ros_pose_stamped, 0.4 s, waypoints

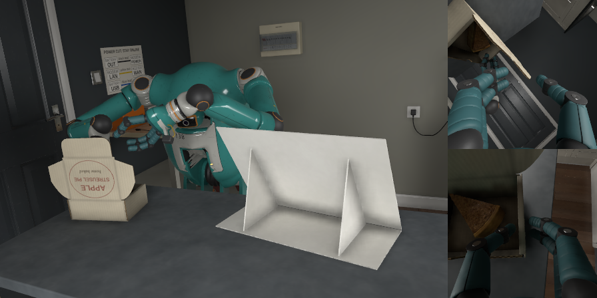R 550 -195 55, 61 6 -79, 9 -100 0, 21, tips 0 -20 145, 12 18 147, -12 19 147. L 621 27 244, 25 -88 -41, 74 -10 66, 46, tips 0 32 145, 12 -31 146, -12 -31 146. Base. Camera 1510 636 471, -91 -33 -26, -32 94 -9
right_pose: {position: {x: 0.5497, y: -0.1951, z: 0.0551}, orientation: {x: -0.945, y: -0.040, z: -0.324, w: 0.016}}
right_gripper: {position: 0.0210}
right_thumb: {thumb_x: 0.0000, thumb_y: -0.0196, thumb_z: 0.1454}
right_index: {index_x: 0.0115, index_y: 0.0185, index_z: 0.1468}
right_middle: {middle_x: -0.0115, middle_y: 0.0187, middle_z: 0.1466}
left_pose: {position: {x: 0.6212, y: 0.0269, z: 0.2439}, orientation: {x: 0.730, y: 0.415, z: -0.128, w: 0.527}}
left_gripper: {position: 0.0456}
left_thumb: {thumb_x: 0.0000, thumb_y: 0.0319, thumb_z: 0.1454}
left_index: {index_x: 0.0115, index_y: -0.0308, index_z: 0.1462}
left_middle: {middle_x: -0.0115, middle_y: -0.0308, middle_z: 0.1462}
base: {forward: 0.0000, left: 0.0000, turn_left: 0.000}

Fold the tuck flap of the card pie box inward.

right_pose: {position: {x: 0.5497, y: -0.1952, z: 0.0550}, orientation: {x: -0.945, y: -0.040, z: -0.324, w: 0.016}}
right_gripper: {position: 0.0055}
right_thumb: {thumb_x: 0.0000, thumb_y: -0.0110, thumb_z: 0.1459}
right_index: {index_x: 0.0115, index_y: 0.0100, index_z: 0.1468}
right_middle: {middle_x: -0.0115, middle_y: 0.0107, middle_z: 0.1466}
left_pose: {position: {x: 0.6221, y: -0.0259, z: 0.2291}, orientation: {x: 0.737, y: 0.404, z: -0.118, w: 0.529}}
left_gripper: {position: 0.0415}
left_thumb: {thumb_x: 0.0000, thumb_y: 0.0284, thumb_z: 0.1449}
left_index: {index_x: 0.0115, index_y: -0.0283, index_z: 0.1462}
left_middle: {middle_x: -0.0115, middle_y: -0.0283, middle_z: 0.1462}
base: {forward: 0.0001, left: 0.0002, turn_left: 0.000}
